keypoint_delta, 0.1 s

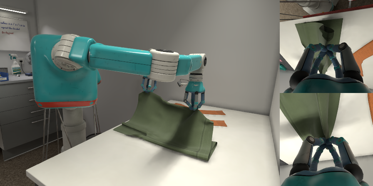R 253 235 771, 0 100 -7, 99 0 -11, 2, tips 0 -9 120, 5 0 118, 0 6 118, -8 0 119. L 49 207 993, -16 97 -18, -9 17 98, 5, tips 0 10 120, 5 0 117, 0 -8 118, -8 0 119. Base. Camera 1177, 0 21 98, 100 -2 0

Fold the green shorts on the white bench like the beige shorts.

R492481490504499493496499494t500519486i475500480m500475479r527500479 L495478489488494484488494494t500481486i478500482m500524481r525500480 B500500500
